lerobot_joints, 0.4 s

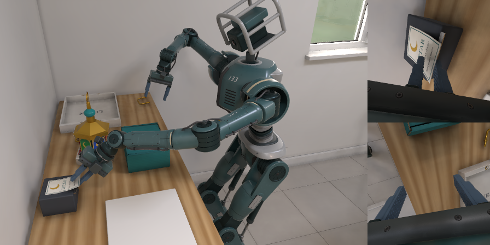R joints 134 60 -123 128 -86 73 -29, 408 -233 185, 32 3 -95, 95 6 32, 88. L joints 85 31 -96 58 -123 42 -44, 752 260 96, 75 3 -66, -66 -1 -75, 18. Torso joints 390. Base. Camera 571 1170 754, -19 -87 -45, -98 21 0
{"right_j1.pos": 133.6, "right_j2.pos": 60.2, "right_j3.pos": -122.9, "right_j4.pos": 128.2, "right_j5.pos": -86.0, "right_j6.pos": 72.7, "right_j7.pos": -29.4, "right_grip.pos": 80, "left_j1.pos": 85.4, "left_j2.pos": 31.0, "left_j3.pos": -95.9, "left_j4.pos": 58.2, "left_j5.pos": -122.8, "left_j6.pos": 41.7, "left_j7.pos": -43.7, "left_grip.pos": 16, "t1.pos": 389.7, "forward.pos": 0.0, "left.pos": 0.0, "turn_left.pos": 0.0}

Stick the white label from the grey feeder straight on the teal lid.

{"right_j1.pos": 133.6, "right_j2.pos": 60.1, "right_j3.pos": -122.9, "right_j4.pos": 128.2, "right_j5.pos": -86.0, "right_j6.pos": 72.7, "right_j7.pos": -29.4, "right_grip.pos": 80, "left_j1.pos": 85.6, "left_j2.pos": 31.1, "left_j3.pos": -95.8, "left_j4.pos": 58.3, "left_j5.pos": -122.6, "left_j6.pos": 42.1, "left_j7.pos": -44.0, "left_grip.pos": 16, "t1.pos": 389.5, "forward.pos": -0.1, "left.pos": 0.0, "turn_left.pos": 0.0}
